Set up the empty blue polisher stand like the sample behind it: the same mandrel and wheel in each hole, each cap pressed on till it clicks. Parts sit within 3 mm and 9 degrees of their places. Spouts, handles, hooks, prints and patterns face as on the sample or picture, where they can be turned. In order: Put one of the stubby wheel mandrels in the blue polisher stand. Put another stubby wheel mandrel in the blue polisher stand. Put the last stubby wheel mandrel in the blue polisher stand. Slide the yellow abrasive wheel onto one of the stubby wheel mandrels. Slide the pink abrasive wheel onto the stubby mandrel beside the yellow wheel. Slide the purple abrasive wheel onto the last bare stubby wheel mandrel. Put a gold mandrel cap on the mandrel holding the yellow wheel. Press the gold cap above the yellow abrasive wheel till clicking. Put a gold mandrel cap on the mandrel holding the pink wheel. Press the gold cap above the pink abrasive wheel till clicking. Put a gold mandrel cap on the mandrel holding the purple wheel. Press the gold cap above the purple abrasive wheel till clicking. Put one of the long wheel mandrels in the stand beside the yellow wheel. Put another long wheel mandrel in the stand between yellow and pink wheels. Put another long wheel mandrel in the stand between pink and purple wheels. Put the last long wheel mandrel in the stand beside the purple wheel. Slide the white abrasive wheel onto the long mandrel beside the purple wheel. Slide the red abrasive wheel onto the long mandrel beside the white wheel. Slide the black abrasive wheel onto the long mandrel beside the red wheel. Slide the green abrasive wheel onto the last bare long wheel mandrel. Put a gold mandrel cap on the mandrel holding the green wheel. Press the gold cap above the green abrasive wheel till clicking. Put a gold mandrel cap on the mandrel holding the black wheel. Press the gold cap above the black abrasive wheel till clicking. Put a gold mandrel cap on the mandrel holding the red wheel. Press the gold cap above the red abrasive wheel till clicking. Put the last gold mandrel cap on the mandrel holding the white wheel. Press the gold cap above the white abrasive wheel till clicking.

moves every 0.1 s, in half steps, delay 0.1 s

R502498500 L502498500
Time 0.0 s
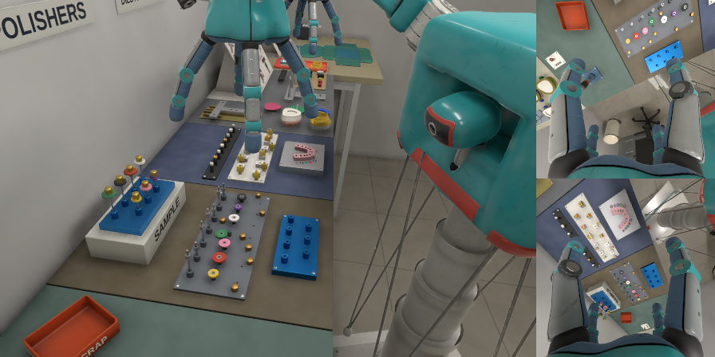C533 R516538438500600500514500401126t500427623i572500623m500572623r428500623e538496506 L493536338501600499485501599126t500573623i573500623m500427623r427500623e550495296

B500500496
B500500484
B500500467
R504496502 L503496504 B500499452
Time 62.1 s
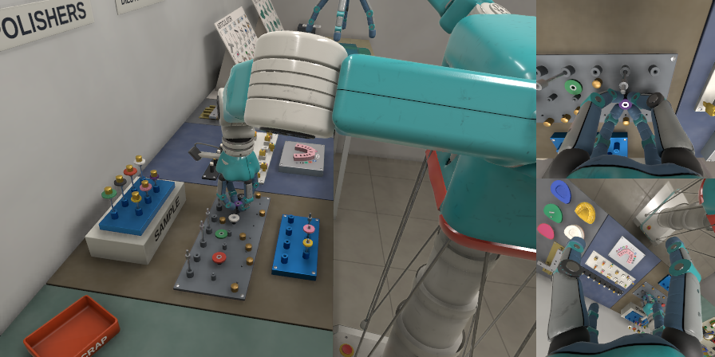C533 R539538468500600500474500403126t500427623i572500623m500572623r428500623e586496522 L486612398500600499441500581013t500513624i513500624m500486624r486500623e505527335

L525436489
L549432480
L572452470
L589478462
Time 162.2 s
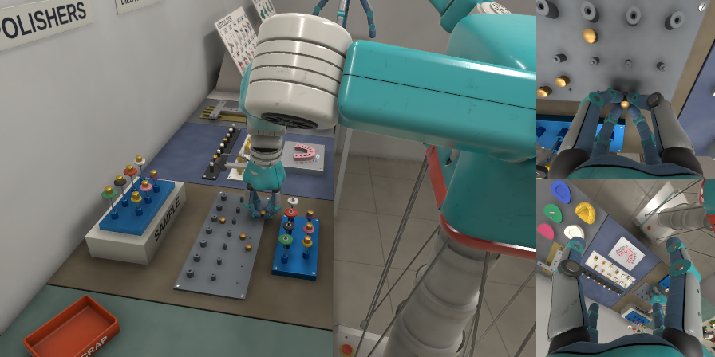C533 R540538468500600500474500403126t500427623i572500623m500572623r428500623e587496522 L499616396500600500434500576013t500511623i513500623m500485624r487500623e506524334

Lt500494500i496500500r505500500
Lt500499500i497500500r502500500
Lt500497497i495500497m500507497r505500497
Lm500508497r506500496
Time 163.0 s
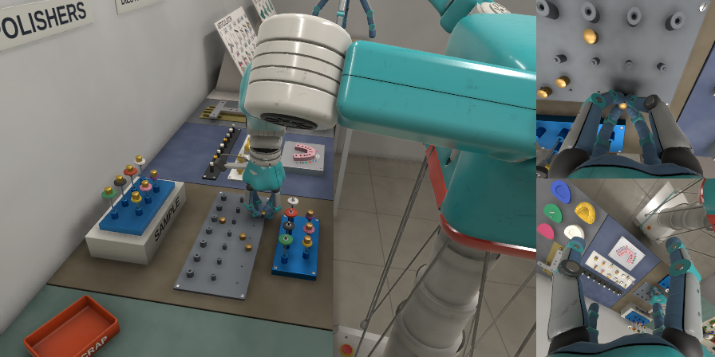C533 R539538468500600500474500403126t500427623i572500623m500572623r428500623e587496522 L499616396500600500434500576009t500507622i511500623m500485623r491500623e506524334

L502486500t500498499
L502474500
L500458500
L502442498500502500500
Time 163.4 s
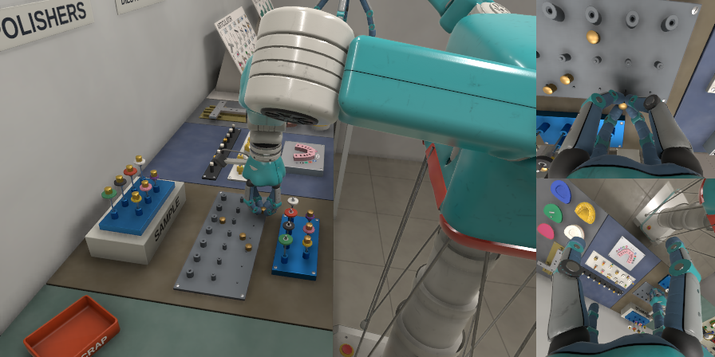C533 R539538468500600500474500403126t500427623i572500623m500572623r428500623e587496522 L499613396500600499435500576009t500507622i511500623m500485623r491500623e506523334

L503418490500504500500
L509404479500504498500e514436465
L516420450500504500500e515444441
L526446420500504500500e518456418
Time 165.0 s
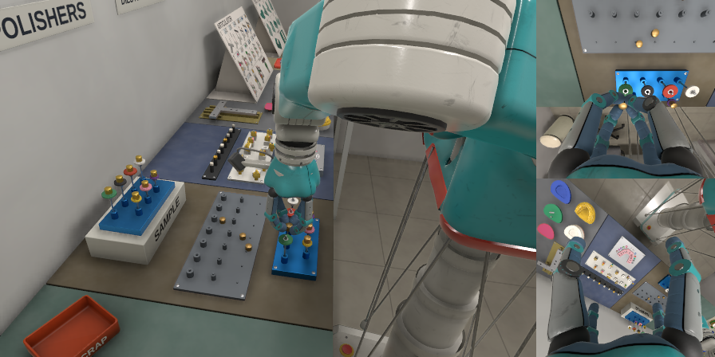C533 R540538468500600500474500403126t500427623i572500623m500572623r428500623e587496522 L510594361500600499441501581009t500507623i511500623m500485623r491500623e516507297

L498502504
L497506506i495499497m501506497r504499498
L500508504i495499497m501506497r503499498
L500508502i495499497m501506497r503499498
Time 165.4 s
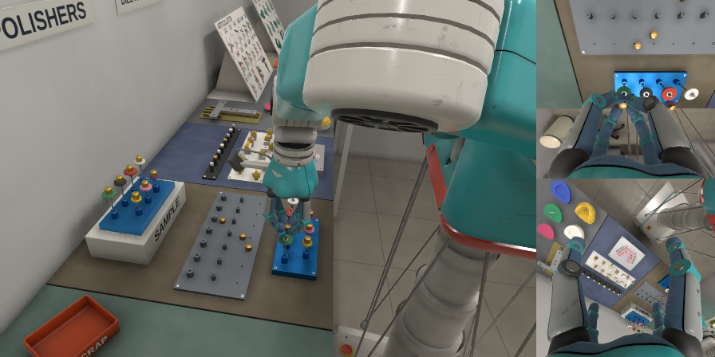C533 R539538468500600500474500403126t500427623i572500623m500572623r428500623e587496522 L509596362500600499441501581009t500507623i511500623m500485623r491500623e516507298

L500508500i495499498m501506497r504499498
L502508498i495499498m501506497r504499498
L502508498i495499498m501506498r504499499
L502510500i495499498m501506498r504499499
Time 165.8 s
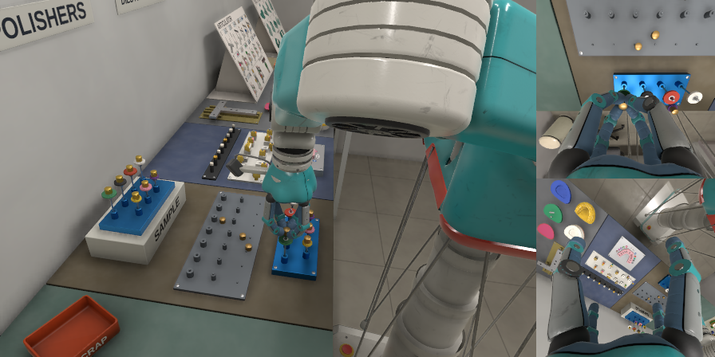C533 R539538468500600500474500403126t500427623i572500623m500572623r428500623e586496522 L509598362500600499441501581009t500507623i511500623m500485623r491500623e515509299

L502508500i495499498m501506498r504499499
L504504500i495499498m501506497r504499498
L504502500i495499498m501506497r504499498
Li495499497m501506497r504499497
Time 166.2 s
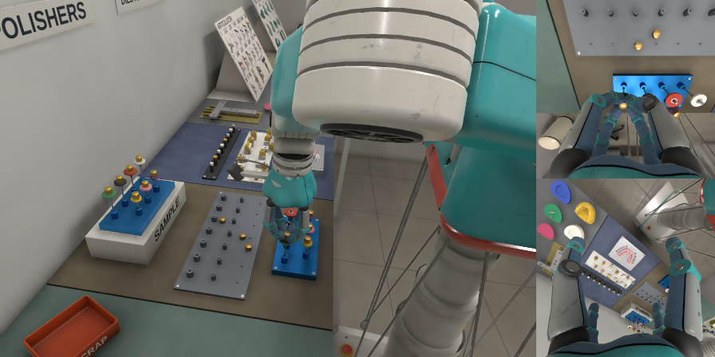C533 R539538468500600500474500403126t500427623i572500623m500572623r428500623e587496522 L509600362500600499441501581009t500507623i511500623m500485623r491500623e514510299

Li495499497m501506497r504499498
Li495498497m501506497r504498498
Lt500499499i496499498m501506498r503499498
Li498499499m500503499r502499499
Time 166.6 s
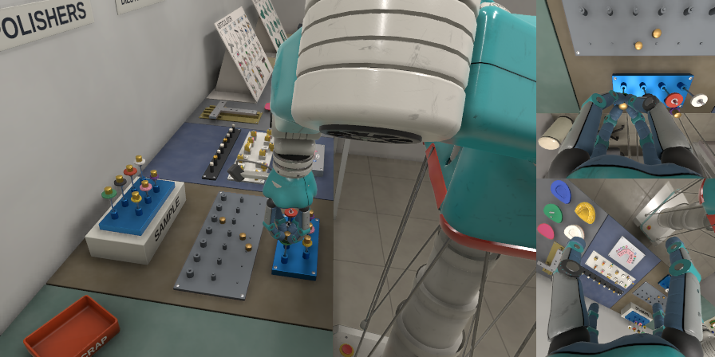C533 R539538468500600500474500403126t500427623i572500623m500572623r428500623e587496522 L509600362500600499441501581009t500507623i510500622m500485623r490500623e514510299

L502498498t500501500i501500500m500499500r499500500
Lt500502500i502500500m500498500r498500500
Lt500503500i503500500m500497500r497500500
L500498500t500504500i504500500m500496500r496500500
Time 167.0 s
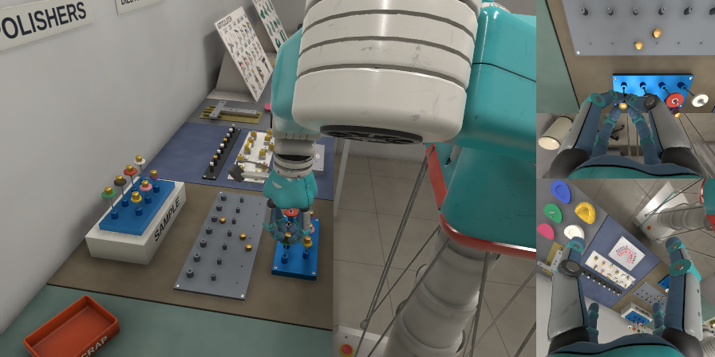C533 R539538468500600500474500403126t500427623i572500623m500572623r428500623e587496522 L509600362500600499441501581012t500509623i512500623m500483623r489500623e514510299

Lt500508500i506500500m500495500r494500500
Li503500500m500498500
Lm500501500
L502492498i501500501m500503500
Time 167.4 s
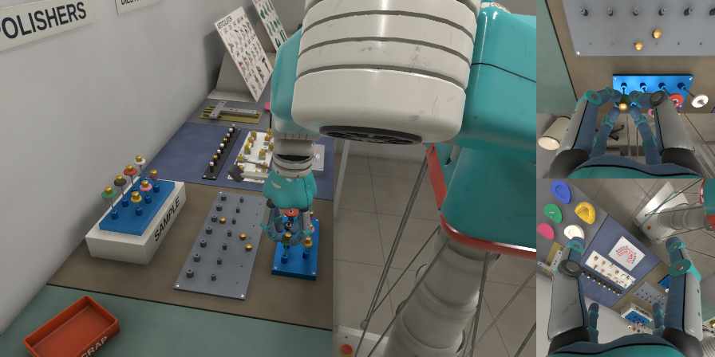C533 R539538468500600500474500403126t500427623i572500623m500572623r428500623e587496522 L509600362500600499441501581023t500516623i516500623m500480623r484500623e514510299

L505480495
L503478492t500495500i496500500m500505500r504500500e509484491
L502484496i495500500m500505500
Lt500495500i495500500m500505500r505500500
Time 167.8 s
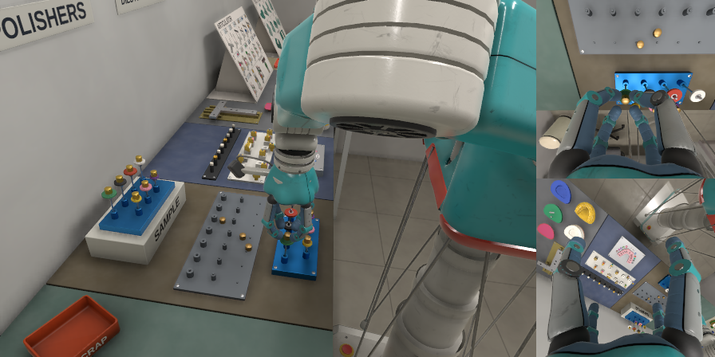C533 R540537468500600500474500403126t500427623i572500623m500572623r428500623e587496522 L510597361500600499441501581018t500515623i516500623m500483623r484500623e515508298

Lt500495500i495500500m500506500r505500500
L500500498t500495500i495500500m500506500r505500500
Lt500495500i494500500m500506500r505500500
L502502500t500495500i494500500m500506500r505500500
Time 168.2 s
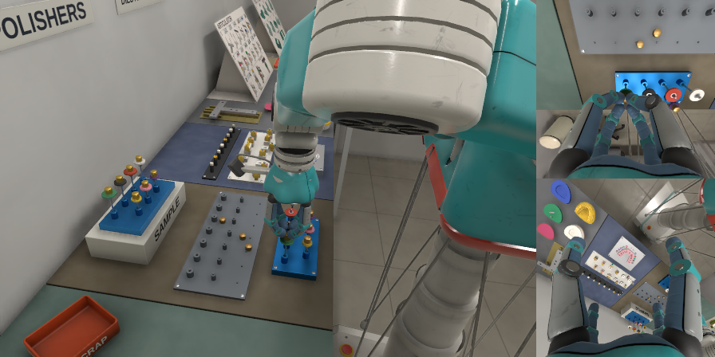C533 R539538468500600500474500403126t500427623i572500623m500572623r428500623e587496522 L510597361500600499441501581006t500509623i510500624m500489624r490500623e516508298

L502506500t500495500i494500500m500506500r505500500
L500512498i494500499m500506499r506500499
L500514496t500495497i492500496m500507496r507500496
L501520494t500493495i489500493m500510494r510500494
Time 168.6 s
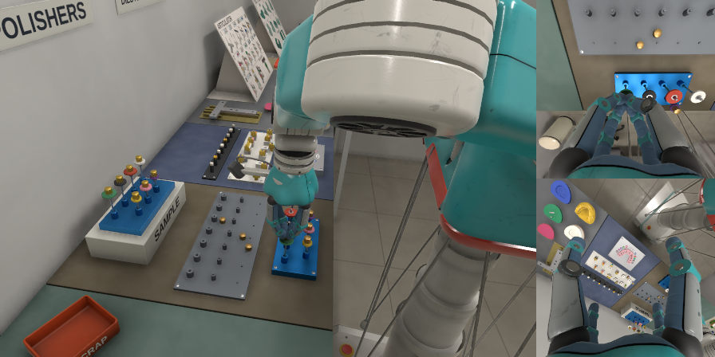C533 R540537468500600500474500403126t500427623i572500623m500572623r428500623e587496522 L509598361500600499441500581001t500507625i508500625m500493625r492500625e515508298

L501526492
L501526492
hold
hold
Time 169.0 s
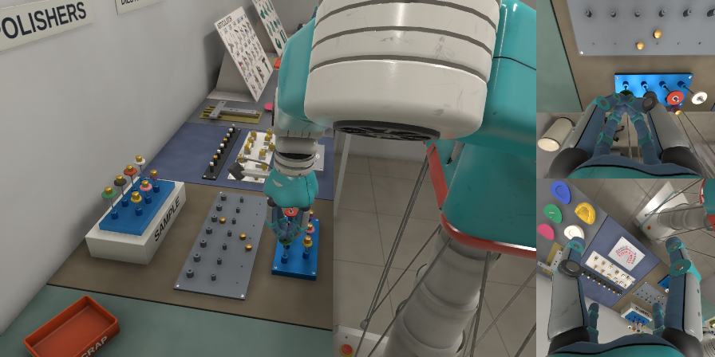C533 R540538468500600500474500403126t500427623i572500623m500572623r428500623e587496522 L509599361499600500441500581000t500506623i508500624m500493623r492500623e515509298

hold
L502510496
L502496498t500495497i492500496m500508496r507500496
L502482500t500498499i497500499m500503499r503500499
L500472504t500501500i501500500m500499500r499500500
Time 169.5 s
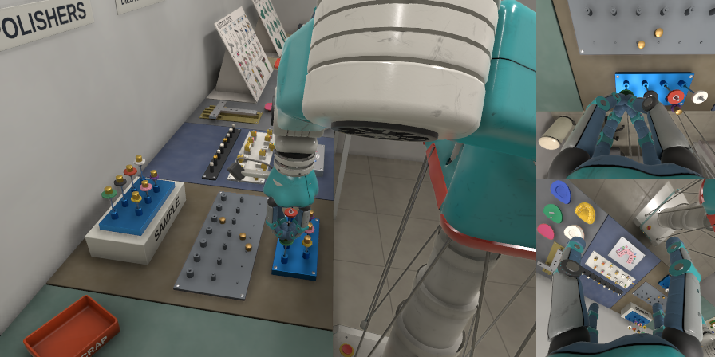C533 R540538468500600500474500403126t500427623i572500623m500572623r428500623e587496522 L509598360500600499441501581000t500506623i507500624m500493624r492500623e515509298

L488468515500496500500t500509500i508500500m500491500r491500500
L469472526500492500500t500510500i509500499m500491500
L446482546500492500500e485496544
L433496558500492500500t500504500m500495500e477508560
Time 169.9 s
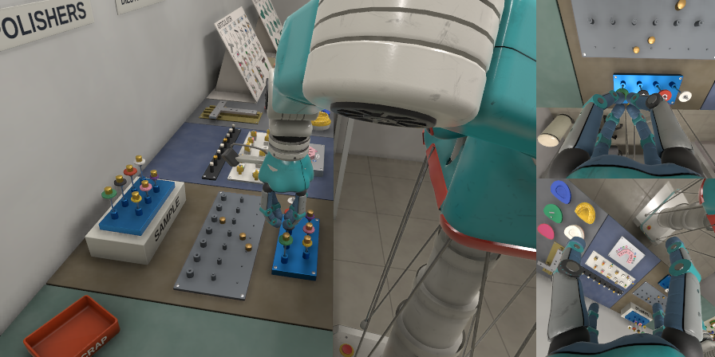C533 R540537468500600500474500403126t500427623i572500623m500572623r428500623e586496522 L506593363500600499438501579012t500513623i512500624m500488623r487500623e515507299

L435522557500492500500i502500500e472526563
L444546546500490500500
L464562528502490502500
L486564512502490502500
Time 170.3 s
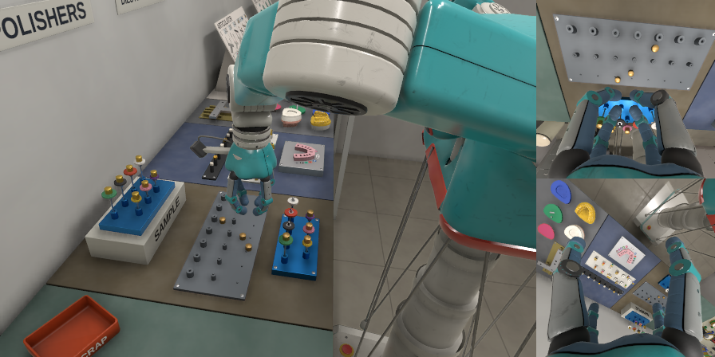C533 R539538468500600500474500403126t500427623i572500623m500572623r428500623e587496522 L492598375501600499433502575020t500517623i517500623m500483623r483500623e510511313

L498548504500490502500
L502528500500492500500
L502512498
hold
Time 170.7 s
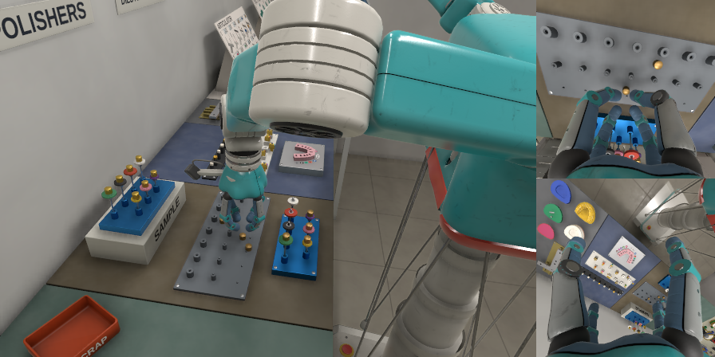C533 R539538468500600500474500403126t500427623i572500623m500572623r428500623e587496522 L490609377501600499428501570020t500517623i517500623m500483623r483500623e507518317

hold
hold
hold
L500512500500498502500
L500524502
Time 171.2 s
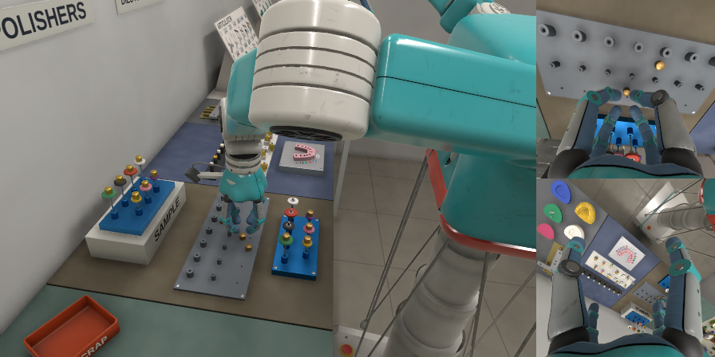C533 R539538468500600500474500403126t500427623i572500623m500572623r428500623e586496522 L490609377501600499428501570020t500517623i517500623m500483623r483500623e507519316

L502528502
L502524500
L502516498
L502508500t500496500i496500500m500505500r504500500
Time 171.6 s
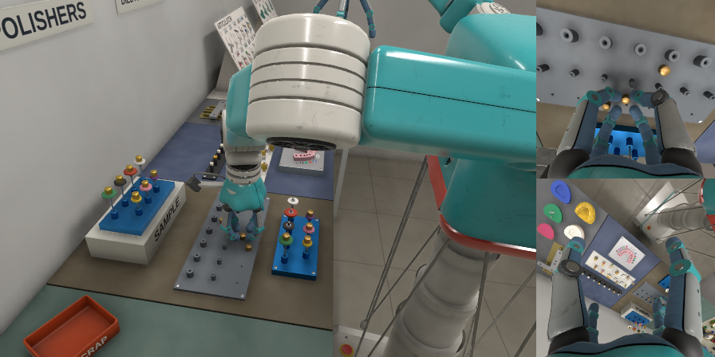C533 R539538468500600500474500403126t500427623i572500623m500572623r428500623e586496522 L490615377500600499428501569020t500517623i517500623m500483623r483500623e506522318

Lt500495500i495500500r505500500
L502496500t500495500i495500500m500505500r505500500
Lt500495500i494500500m500506500r505500500
Lt500495500i494500500m500506500r505500500
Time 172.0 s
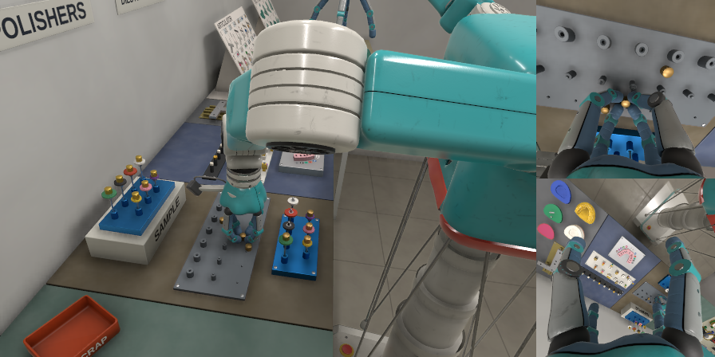C533 R540538468500600500474500403126t500427623i572500623m500572623r428500623e586496522 L490616377500600499428501569012t500513623i513500623m500487623r487500623e506523318

Lt500499500i496500500m500502500r506500500
Lt500496498i495500497m500506497r505500497
L500498500t500496497i494500496m500506496r506500496
L500490498
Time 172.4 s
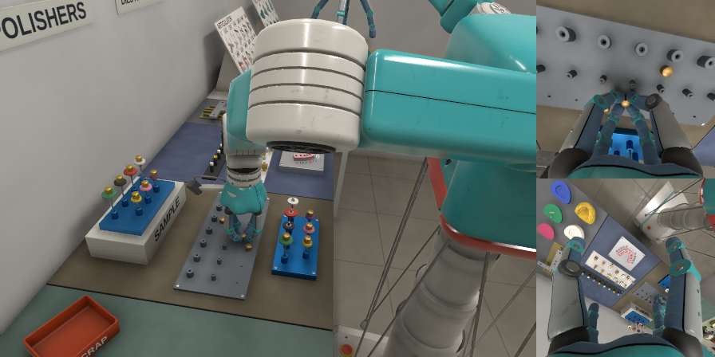C533 R540538468500600500474500403126t500427623i572500623m500572623r428500623e586496522 L490616377500600499428501569009t500511624i511500625m500489624r489500625e506523318

L502476500500502500500r505500497
L502458500500504500500
L504444498500508500500
L508422497500510500500e512454483
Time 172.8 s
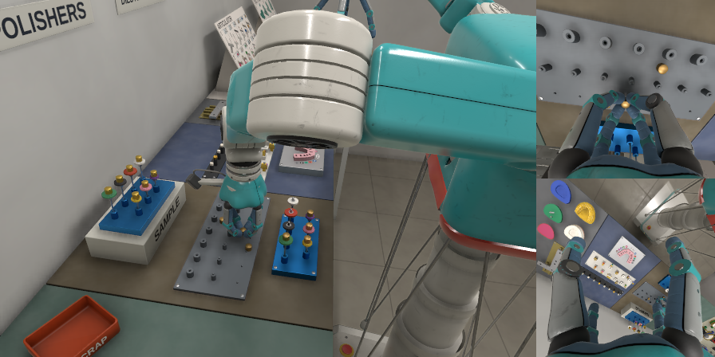C533 R539538468500600500474500403126t500427623i572500623m500572623r428500623e586496522 L490612377500600499429501570008t500511623i511500623m500489623r489500623e507520317

L517408494500510500500e519442478
L546418487500508500500
L573444477500508500500
L580472471500510500500
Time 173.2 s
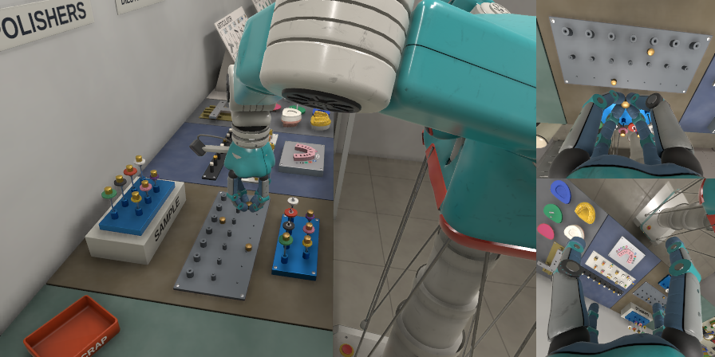C533 R539538468500600500474500403126t500427623i572500623m500572623r428500623e586496522 L495595376500600499434500575008t500511623i511500623m500489623r489500623e510509312

L574498473500510500500
L552512482500508500500
L529514491500508500500
L513508495
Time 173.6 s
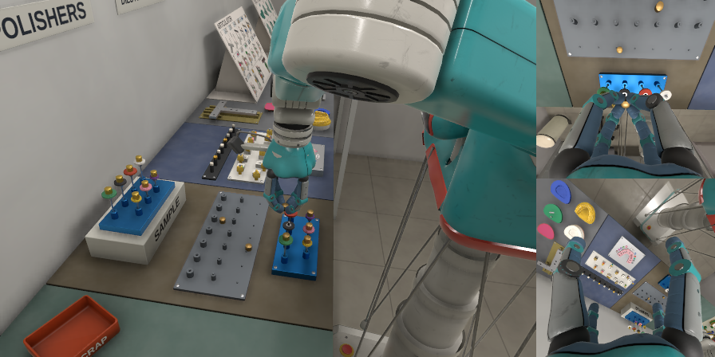C533 R540538468500600500474500403126t500427623i572500623m500572623r428500623e586496522 L509593370499600500439500579008t500511623i511500623m500489623r489500623e513506306

L506502499500502498500
hold
hold
hold
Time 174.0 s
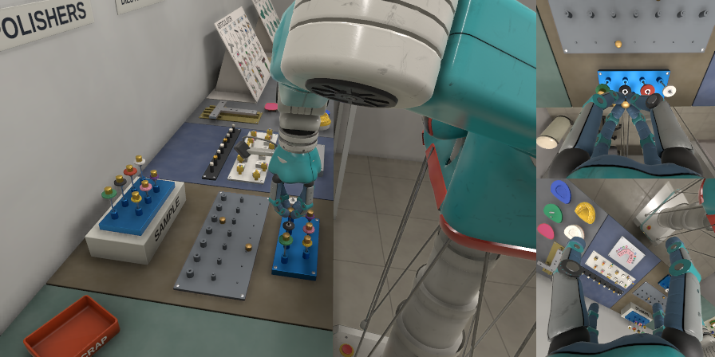C533 R539538468500600500474500403126t500427623i572500623m500572623r428500623e586496522 L511594370500600500441500581008t500511623i511500623m500489623r489500623e513506306

L500500498
L500504498
L500506500
L502506500
L502506500
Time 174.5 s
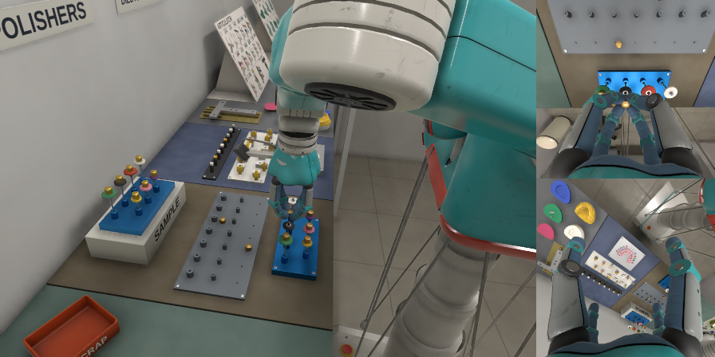C533 R540538468500600500474500403126t500427623i572500623m500572623r428500623e586496522 L511595370500600500441500581008t500511623i511500623m500489623r489500623e513507306

L502508500
L500508500
L500506500
L502506498
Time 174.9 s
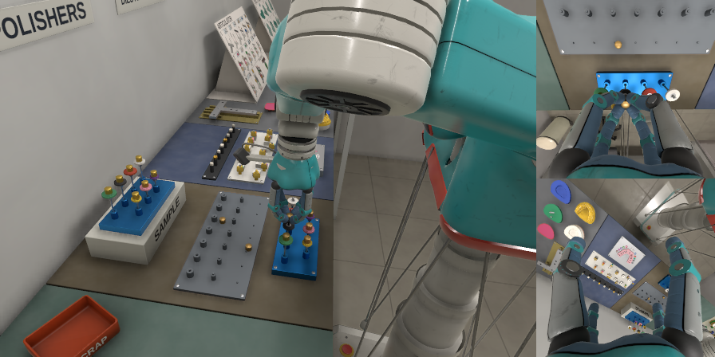C533 R539538468500600500474500403126t500427623i572500623m500572623r428500623e586496522 L511598370500600500441500581008t500511623i511500623m500489623r489500623e512508306

L502506498
L502506500
L502504500e499496508
L502502500e499496508
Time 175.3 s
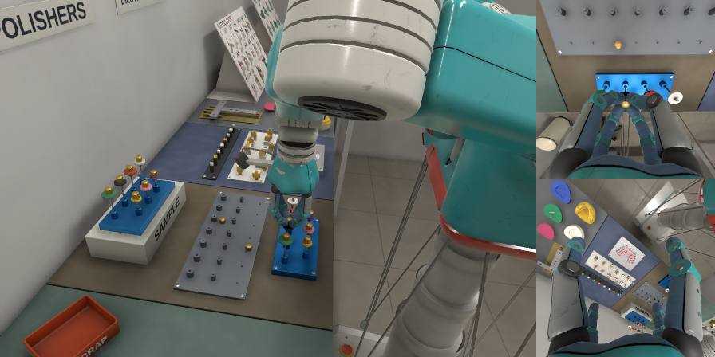C533 R540538468500600500474500403126t500427623i572500623m500572623r428500623e586496522 L511599370500600500441500581008t500511623i511500623m500489623r489500623e512509307

hold
hold
hold
L502498500t500498500i497500499m500503499r503500499
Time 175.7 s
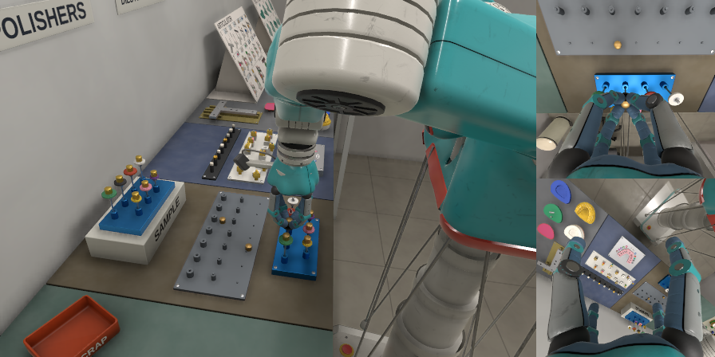C533 R539538468500600500474500403126t500427623i572500623m500572623r428500623e587496522 L511600370500600500441500581008t500511623i511500623m500489623r489500623e512509308

L502500500t500499500i499500500m500501500r501500500
Lt500501500i502500500m500498500r498500500
Lt500503500i503500500m500497500r497500500
Lt500504499i503500499m500497499r497500499
